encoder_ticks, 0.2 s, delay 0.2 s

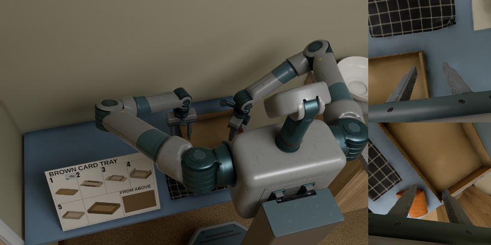R joints 84 20 -123 114 -112 62 57, 461 -74 116, 1 -1 -100, 70 -71 1, 64. L joints 72 37 -103 106 75 -73 -107, 499 177 109, -12 0 -99, 0 100 0, 64. Torso joints 891. Base. Camera -386 438 1550, 55 -17 -82, -24 -97 4
3009,2280,651,3347,774,2752,2691,64,2866,2470,873,3255,2902,1213,825,64,891,0,0,2048

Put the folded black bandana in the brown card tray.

3027,2257,614,3411,733,2749,2585,64,2859,2471,873,3267,2930,1201,828,64,891,0,0,2048
